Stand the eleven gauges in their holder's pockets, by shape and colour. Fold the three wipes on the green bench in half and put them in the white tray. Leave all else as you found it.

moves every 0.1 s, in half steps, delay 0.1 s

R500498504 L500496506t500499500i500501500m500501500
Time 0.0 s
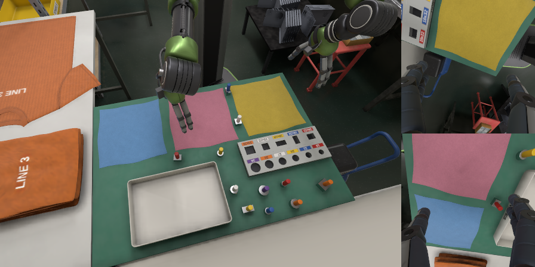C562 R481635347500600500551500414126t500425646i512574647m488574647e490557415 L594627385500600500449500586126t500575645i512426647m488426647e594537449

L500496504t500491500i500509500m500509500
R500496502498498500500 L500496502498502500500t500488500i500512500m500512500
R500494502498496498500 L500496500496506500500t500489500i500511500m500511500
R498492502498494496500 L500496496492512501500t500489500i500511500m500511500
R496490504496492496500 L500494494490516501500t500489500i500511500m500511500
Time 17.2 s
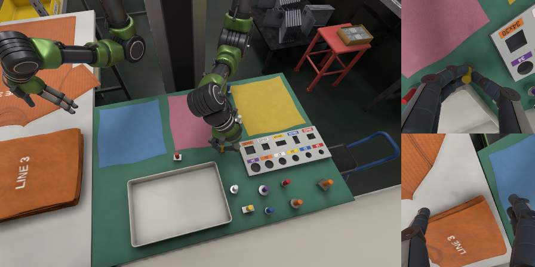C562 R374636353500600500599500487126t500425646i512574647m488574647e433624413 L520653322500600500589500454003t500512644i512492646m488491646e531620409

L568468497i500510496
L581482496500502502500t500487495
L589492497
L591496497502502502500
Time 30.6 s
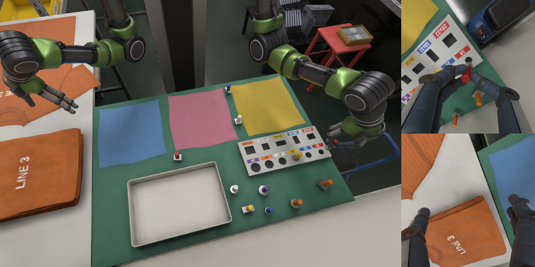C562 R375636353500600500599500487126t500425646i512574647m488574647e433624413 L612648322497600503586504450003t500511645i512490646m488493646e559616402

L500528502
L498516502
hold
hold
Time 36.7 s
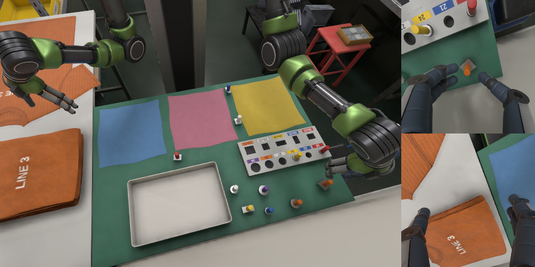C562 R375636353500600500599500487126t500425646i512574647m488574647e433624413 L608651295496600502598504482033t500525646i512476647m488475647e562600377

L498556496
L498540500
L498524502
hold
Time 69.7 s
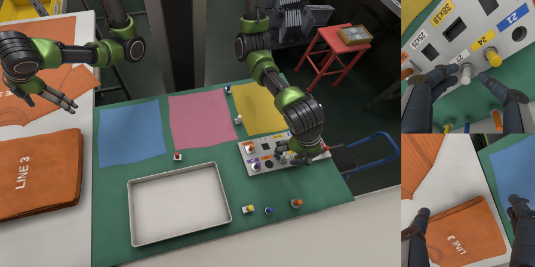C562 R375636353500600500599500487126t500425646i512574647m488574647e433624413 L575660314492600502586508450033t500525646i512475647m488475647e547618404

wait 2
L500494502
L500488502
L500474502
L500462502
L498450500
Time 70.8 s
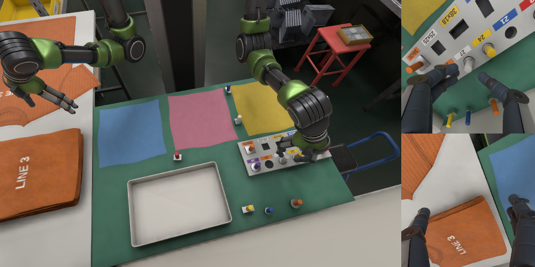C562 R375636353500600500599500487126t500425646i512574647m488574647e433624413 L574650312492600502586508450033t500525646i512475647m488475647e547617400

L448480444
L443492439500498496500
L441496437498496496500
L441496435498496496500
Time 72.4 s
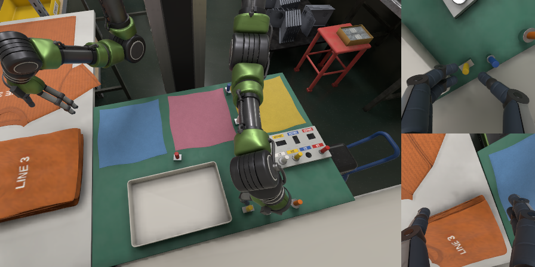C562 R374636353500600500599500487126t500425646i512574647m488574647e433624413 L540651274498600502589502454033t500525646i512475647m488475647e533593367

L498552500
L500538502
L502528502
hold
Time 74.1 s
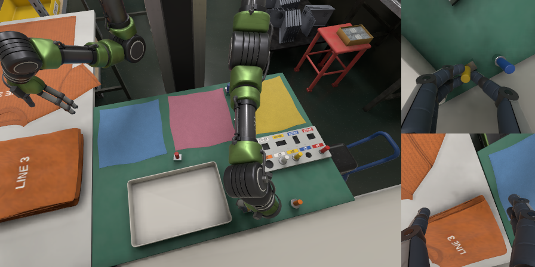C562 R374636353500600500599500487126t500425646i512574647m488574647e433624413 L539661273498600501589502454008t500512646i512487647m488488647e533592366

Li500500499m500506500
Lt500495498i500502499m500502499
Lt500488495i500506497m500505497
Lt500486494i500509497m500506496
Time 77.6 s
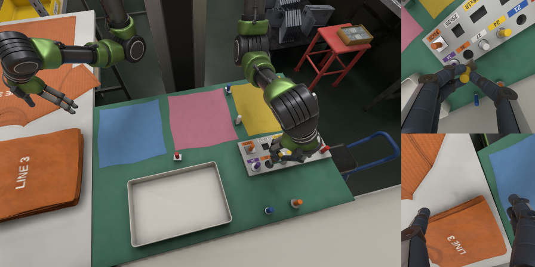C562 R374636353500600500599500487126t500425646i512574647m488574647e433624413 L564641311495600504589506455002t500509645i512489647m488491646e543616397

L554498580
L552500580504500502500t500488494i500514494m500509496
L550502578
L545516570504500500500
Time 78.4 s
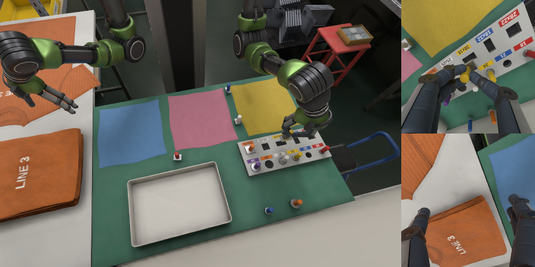C562 R375636353500600500599500487126t500425646i512574647m488574647e433624413 L577646331494600507589508455002t500509645i512489647m488491646e546621412

L502548504
L500536502
L500524502
hold
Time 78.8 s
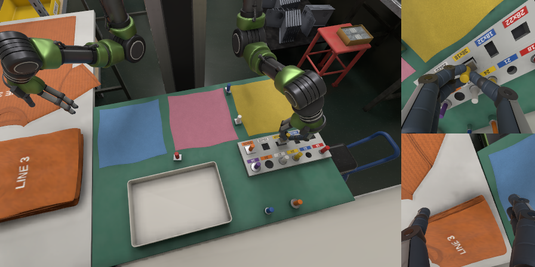C562 R375636353500600500599500487126t500425646i512574647m488574647e433624413 L578653331494600507589508455002t500509645i512489647m488491646e545622415

hold
hold
L500500502
hold
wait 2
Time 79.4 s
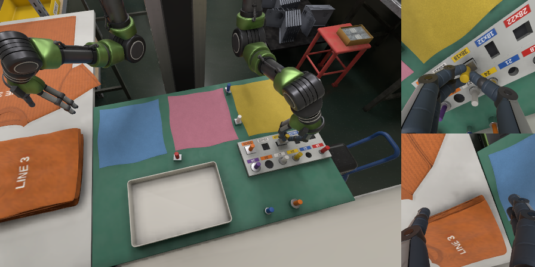C562 R375636353500600500599500487126t500425646i512574647m488574647e433624413 L578655331494600507589508455002t500509645i512489647m488491646e545622416

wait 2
L500500502502500502500
L500502502
L500504500502500502500
L500504500
L500504500
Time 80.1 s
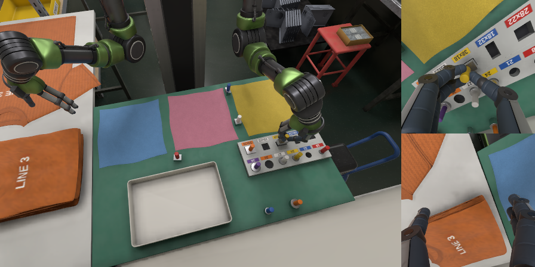C562 R375636353500600500599500487126t500425646i512574647m488574647e433624413 L578655331494599508589509456002t500509645i512489647m488491646e545622415

L500504502
L500504502
L500504502
L500506502
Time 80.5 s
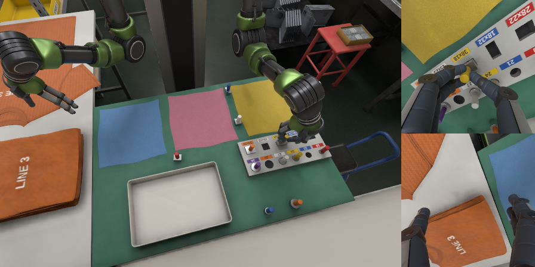C562 R375636353500600500599500487126t500425646i512574647m488574647e433624413 L578656331493599508589510455002t500509645i512489647m488491646e545622415

L500506502t500489495i500515493
L500508502
L500508502
L500508502
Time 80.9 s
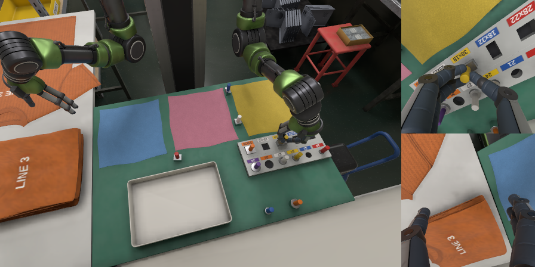C562 R375636353500600500599500487126t500425646i512574647m488574647e433624413 L578657331493599508589510456002t500509645i512489646m488491646e545622416

L500508502
L500506502
L500504502
L500504502
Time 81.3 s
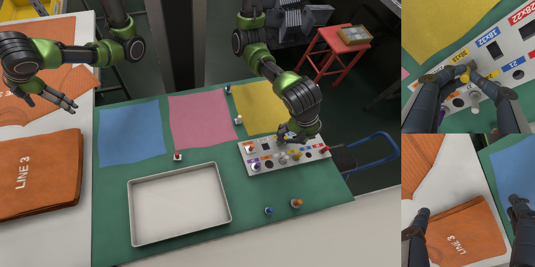C562 R375636353500600500599500487126t500425646i512574647m488574647e433624413 L577659331493599508589510456002t500509645i512489646m488491646e545622416

hold
L500502502
L502502502
hold
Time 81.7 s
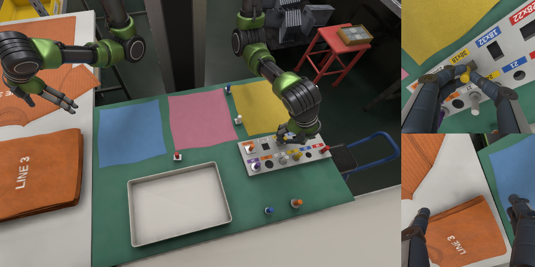C562 R375636353500600500599500487126t500425646i512574647m488574647e433624413 L577659331493599508589510455002t500509645i512489646m488491646e545622416

hold
L500500502
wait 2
Lt500494498i500507497m500504498
Lt500499500i500501500m500500501
Lt500502500i500499500m500498500
Lt500503500i500498500m500497500
Lt500504500i500497500m500496500
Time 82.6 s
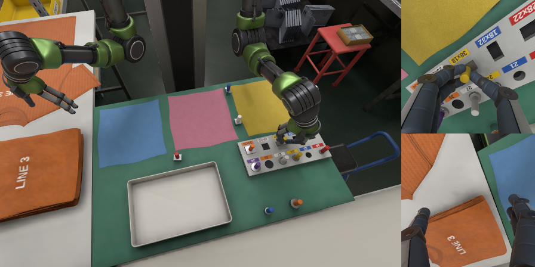C562 R374636353500600500599500487126t500425646i512574647m488574647e433624413 L578660331493599508589510455006t500511645i512488647m488490646e545622416

Lt500509500i500492500m500491500
Lt500512500i500486499m500485500
Lt500510500i500490499m500489500
Li500495500
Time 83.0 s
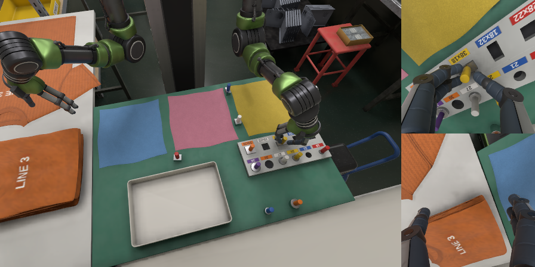C562 R375636353500600500599500487126t500425646i512574647m488574647e433624413 L578660331493599508589510456021t500519645i512480647m488482646e545622416

hold
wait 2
L500494502
L500486502
L500472502
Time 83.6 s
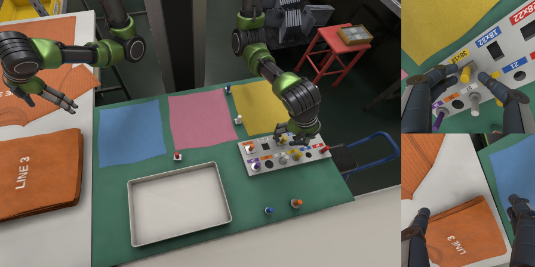C562 R375636353500600500599500487126t500425646i512574647m488574647e433624413 L578660331493599508589510456033t500525645i512475646m488475646e545622416

L500458502
L500444496
L501438486
L501444462498496500500
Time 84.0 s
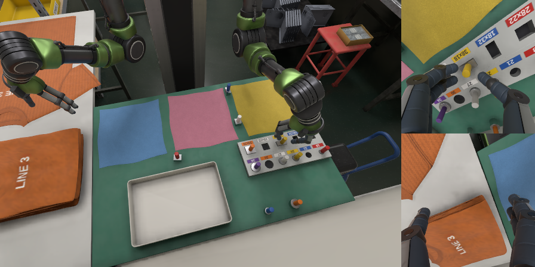C562 R375636353500600500599500487126t500425646i512574647m488574647e433624413 L578653331493599508589510456033t500525645i512475646m488475646e545621414

L503458440496492500500
L502474424494488498500
L501486414492484497500
L501494410490480495500
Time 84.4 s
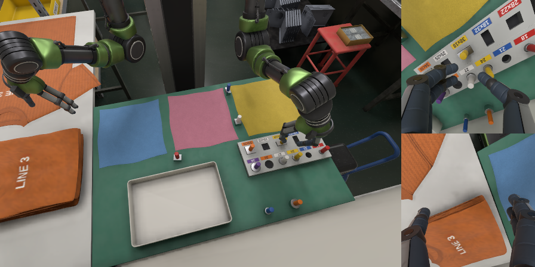C562 R375636353500600500599500487126t500425646i512574647m488574647e433624413 L578647322494600506591508459033t500525645i512475646m488475646e547618403

L501496410488478495500
L501498410488478495500
L501498410488480497500
L501498408488480495500
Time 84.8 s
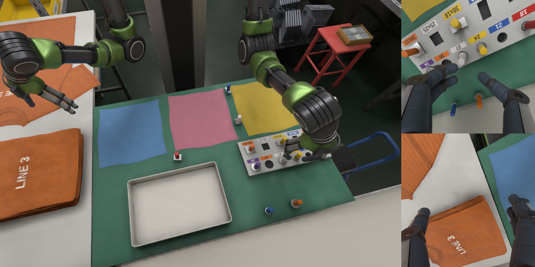C562 R375636353500600500599500487126t500425646i512574647m488574647e433624413 L578647307496600500595504470033t500525645i512475646m488475646e548613392

L501498408488480495500
L501498408488480495500
L501500410488482497500
L503506412
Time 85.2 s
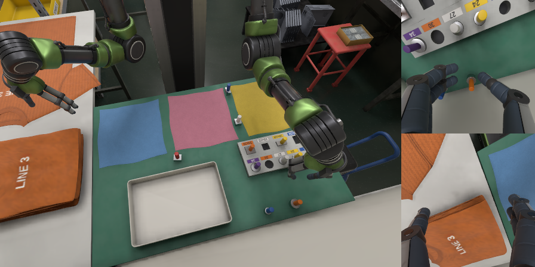C562 R375636353500600500599500487126t500425646i512574647m488574647e433624413 L578647292498600494598501480033t500525645i512475646m488475646e548606381

L502518418
L501538438
L501554462
L499560484
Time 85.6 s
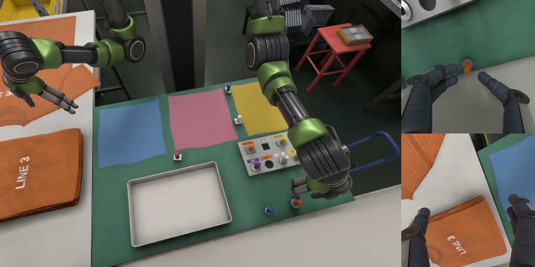C562 R374636353500600500599500487126t500425646i512574647m488574647e433624413 L579649280499600492599500484033t500525645i512475646m488475646e549599373

L500556496
L500544500
L500530502
L500518502
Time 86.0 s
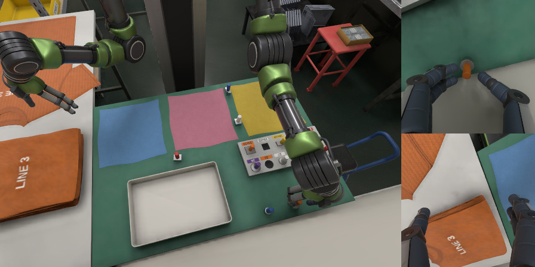C562 R374636353500600500599500487126t500425646i512574647m488574647e433624413 L579658278499600491599500484033t500525645i512475646m488475646e549597371

L500508502
hold
hold
hold
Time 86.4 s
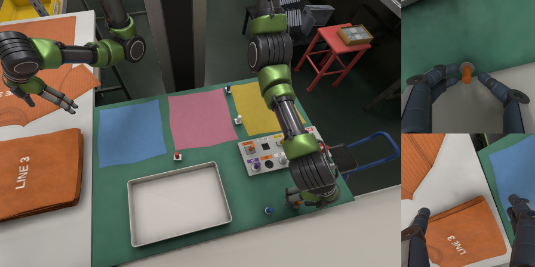C562 R374636353500600500599500487126t500425646i512574647m488574647e433624413 L578661278499600491599500484033t500525645i512475646m488475646e549597371

Lt500496500i500505500m500504500
hold
Lt500496500i500505500m500504500
Lt500496500i500505500m500504500
Lt500496500i500505500m500504500
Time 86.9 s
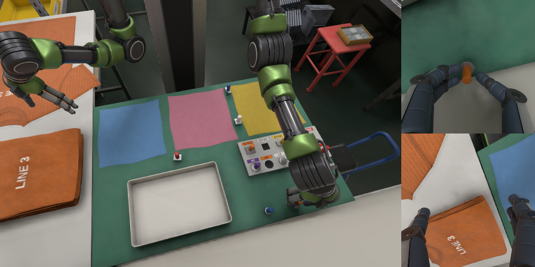C562 R374636353500600500599500487126t500425646i512574647m488574647e433624413 L578661278499600491599500484023t500520645i512481647m488480646e549597371

Lt500496500i500505500m500504500
Lt500496500i500505500m500504500
Lt500496500i500505500m500504500
Lt500496500i500505500m500504500
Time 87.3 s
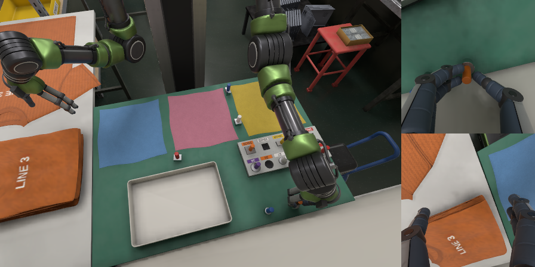C562 R374636353500600500599500487126t500425646i512574647m488574647e433624413 L578661278499600491599500484013t500515645i512487647m488484646e549597371

Lt500496500i500505500m500504500
Lt500496500i500505500m500504500
Lt500501500i500505500m500504500
Li500500499m500501500
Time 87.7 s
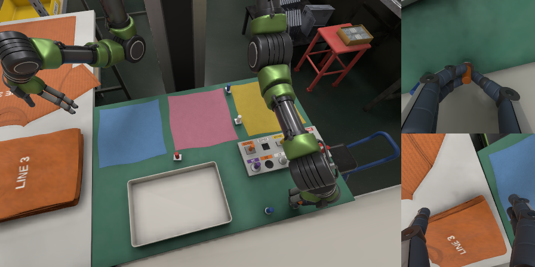C562 R374636353500600500599500487126t500425646i512574647m488574647e433624413 L578661278499600491599500484007t500513646i512491647m488488647e549597371

Lt500494498i500504498m500503499
Lt500487495i500507496m500506497
Lt500483493i500511496m500510496
Lt500488495i500509497m500509496
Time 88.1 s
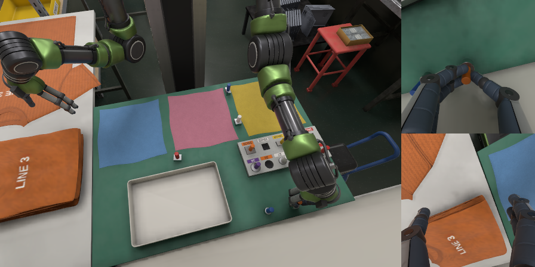C562 R374636353500600500599500487126t500425646i512574647m488574647e433624413 L578661278499600491599500484004t500511645i512492646m488488646e549597371

Lt500492497i500506498m500508497
hold
hold
L500492502
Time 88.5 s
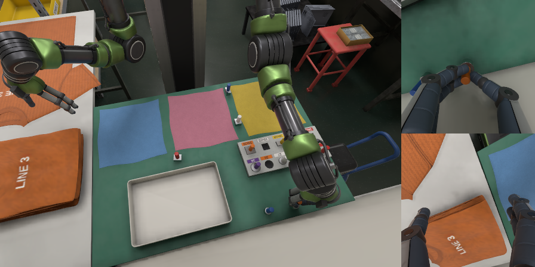C562 R374636353500600500599500487126t500425646i512574647m488574647e433624413 L578661278499600491599500484003t500510645i512493646m488488646e549597371

L500484502
L500470502
L502456502
L502442504
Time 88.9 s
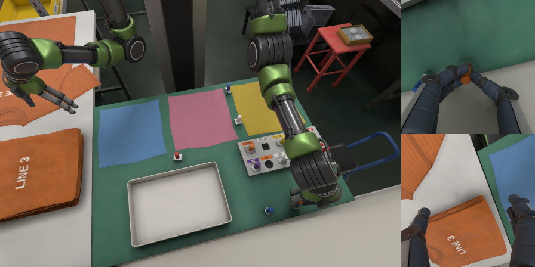C562 R374636353500600500599500487126t500425646i512574647m488574647e433624413 L578658278499600491599500484003t500510645i512493646m488488646e549597371

L500430504t500491496m500509496
L497422508t500490495i500507497m500510495
L493420515t500488494i500508496m500512495
L485432535500508500500i500509496
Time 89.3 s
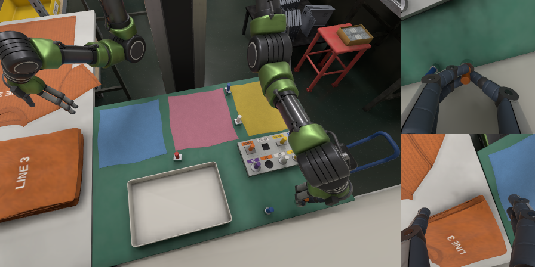C562 R374636353500600500599500487126t500425646i512574647m488574647e433624413 L578646278499600491599500484002t500510644i512493646m488488646e549598372

L476452554500516502500
L470474570502520502500i500507497m500513495
L466486578502524502500
L463494581502524502500
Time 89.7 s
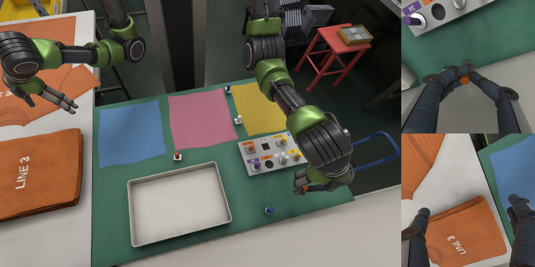C562 R374636353500600500599500487126t500425646i512574647m488574647e433624413 L574641287497600491597500475001t500509644i512495645m488488646e547605380

L463498583500524504500
L463498583500524504500
L465500584502524504500
L463506581502526502500
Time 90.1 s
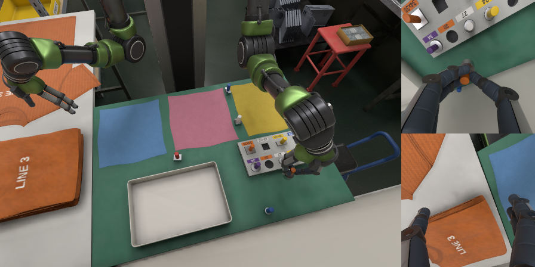C562 R374636353500600500599500487126t500425646i512574647m488574647e433624413 L568640300495599491593502462001t500509644i512495645m488488646e545613393

L466516576502524502500i500505498m500514494
L473536558500520502500
L483552539500514502500
L492560521
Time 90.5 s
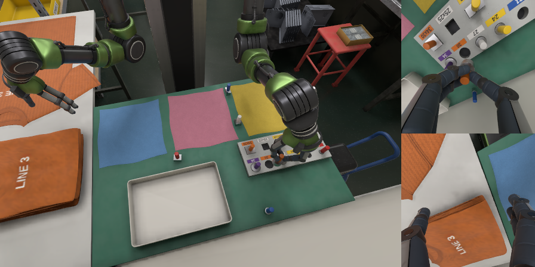C562 R374636353500600500599500487126t500425646i512574647m488574647e433624413 L564644309493599492588502453001t500509644i512495645m488488646e543617401

L497556510
L500544506
L500532504
hold
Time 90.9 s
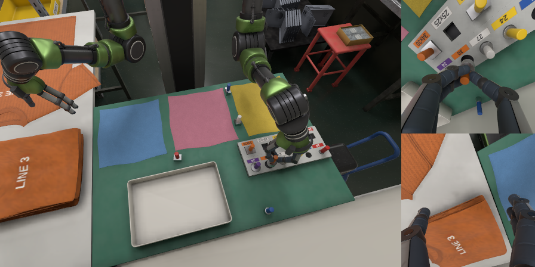C562 R375636353500600500599500487126t500425646i512574647m488574647e433624413 L563653311492599493587503451001t500509644i512495645m488488646e543619407

hold
hold
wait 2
L502500502502500502500
L502500500506500504500
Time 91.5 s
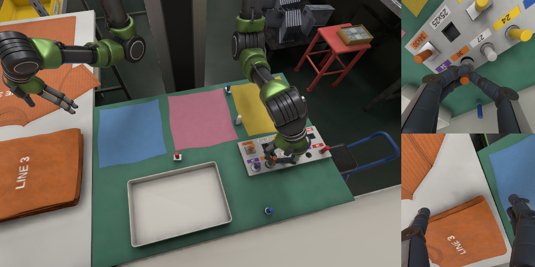C562 R374636353500600500599500487126t500425646i512574647m488574647e433624413 L563654311493599493587503451001t500509644i512495645m488488646e543620407

L502502500508500505500
L502506500508500505500t500489495i500504498m500515493
L502508502
L502508502
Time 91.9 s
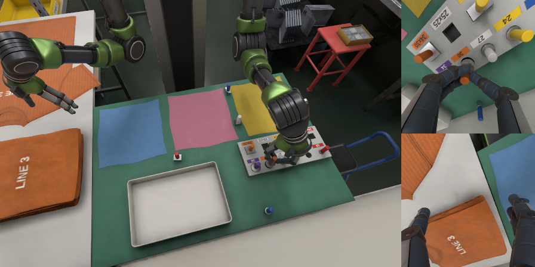C562 R374636353500600500599500487126t500425646i512574647m488574647e433624413 L563655311490599497587507451001t500509644i512495645m488488646e543619405

hold
L500504502
L500504502
L500506502
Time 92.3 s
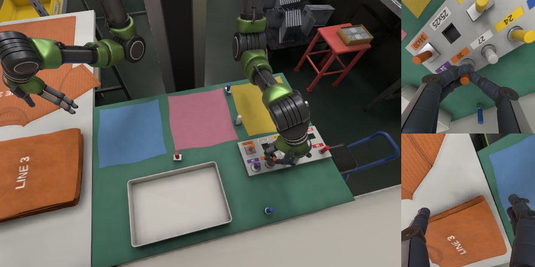C562 R374636353500600500599500487126t500425646i512574647m488574647e433624413 L563656311490599497587508451001t500509644i512495645m488488646e543619405

L500506502
L500508502
L502508502
L502508502
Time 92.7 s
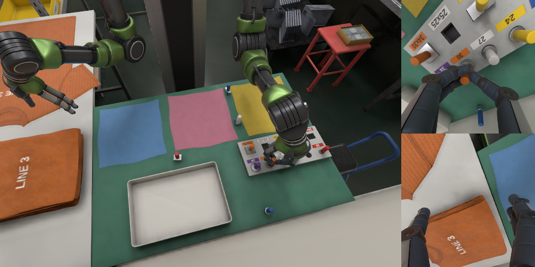C562 R374636353500600500599500487126t500425646i512574647m488574647e433624413 L563658311490599497587508451001t500509644i512495645m488488646e543619405

L502508502
L500506502
L500504502
L500502502
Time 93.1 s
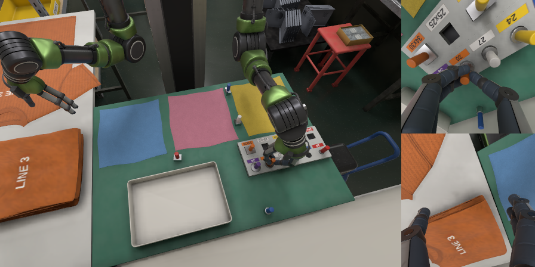C562 R374636353500600500599500487126t500425646i512574647m488574647e433624413 L563659311490599497587508451001t500509644i512495645m488488646e543619405

L500502502
hold
L500502502i500503499m500516492
hold
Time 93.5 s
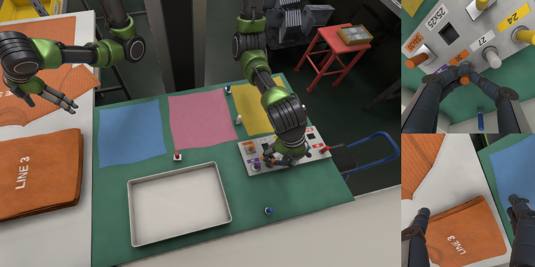C562 R374636353500600500599500487126t500425646i512574647m488574647e433624413 L563660311490599497587508451001t500509644i512495645m488489646e543619406

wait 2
L502502502t500495498i500502500m500508497
Lt500499500i500501500m500500501
Lt500502500i500498500m500499500
Lt500503500i500497500m500498500
Lt500504500i500495500m500497499
Lt500509501i500487501m500493500
Lt500512501i500480501m500487500
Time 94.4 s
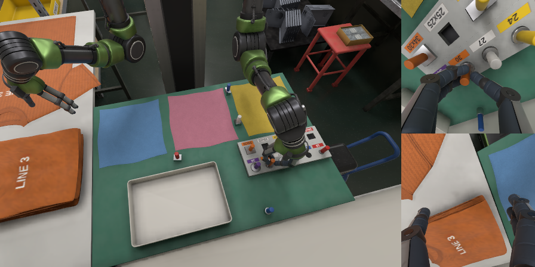C562 R374636353500600500599500487126t500425646i512574647m488574647e433624413 L563660311490599497587508451007t500513644i512493645m488485646e543619406

Li500483501m500489500
L500498502i500492500m500496500
Li500499500
Lt500501500
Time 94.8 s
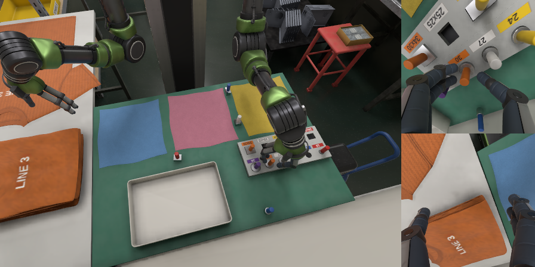C562 R374636353500600500599500487126t500425646i512574647m488574647e433624413 L563660311490599497587508451033t500525645i512476646m488475646e543619406

Lt500501500
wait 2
L500492502
L500484502
L500468502
L500454500
L499440492
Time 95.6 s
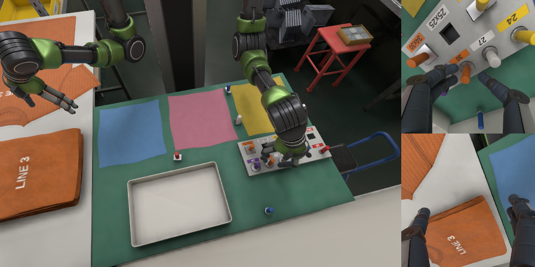C562 R374636353500600500599500487126t500425646i512574647m488574647e433624413 L563658311490599497587508451033t500525645i512476646m488475646e543619405

L497434482500498500500
L493442461500490498500
L489460441498482496500
L484478424498476496500
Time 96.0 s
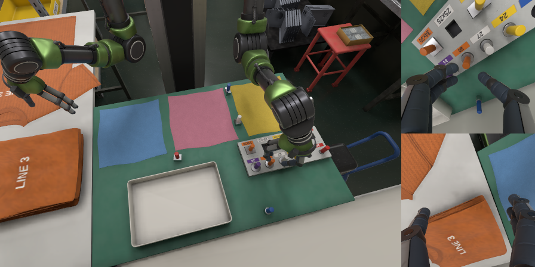C562 R374636353500600500599500487126t500425646i512574647m488574647e433624413 L563648307490599497588507453033t500525645i512476646m488475646e544616398

L481488416496472496500
L481494414496470494500
L481496412494470494500
L481496412494470494500
